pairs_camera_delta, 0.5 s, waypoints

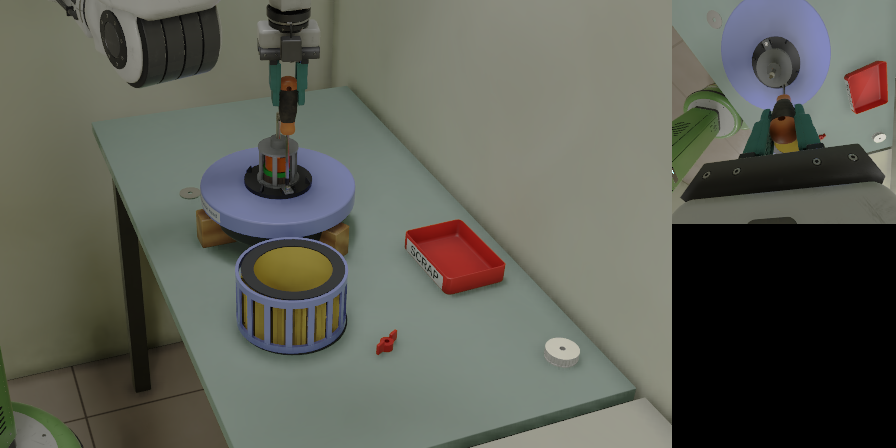R -79 -210 1635, -3 85 53, 99 -5 15, 30. Base. Camera 998, 3 -84 -54

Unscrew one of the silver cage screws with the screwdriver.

position x=-1 y=+7 z=+4 rotation rx=+1.0 ry=-15.4 rz=-10.0 grip=-9 | base forward=+0 left=+0 turn_left=+0.0
